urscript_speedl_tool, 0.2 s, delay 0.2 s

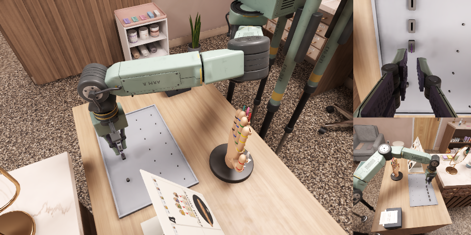R -197 572 412, 0 100 0, 91 0 42, 13. Base. Camera 658, -3 74 67, 100 3 0

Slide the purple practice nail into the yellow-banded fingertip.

speedl(in_tool([-0.005, -0.005, 0.100, -0.01, 0.00, 0.07]), a=5)
rq_move(227)
set_base([0.000, 0.000, 0.00])
